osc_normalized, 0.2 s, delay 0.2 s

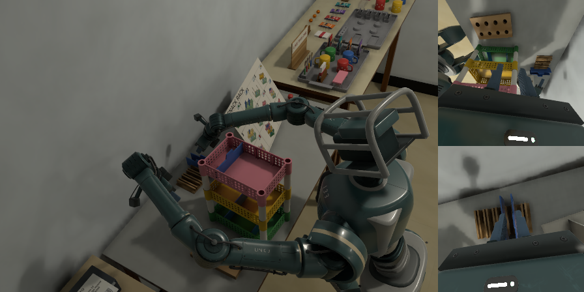R 717 -127 114, 50 1 -86, 0 -100 -1, 20. L 548 245 320, -12 -35 -93, 95 -32 0, 34. Base. Camera -75 789 1291, 43 -57 -70, -85 -52 -10

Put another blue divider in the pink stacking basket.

[0.000, 0.002, -0.009, -0.001, 0.004, -0.006, 0.63, 0.000, 0.000, 0.000, 0.000, 0.000, 0.000, 0.39, 0.000, 0.000, 0.000]
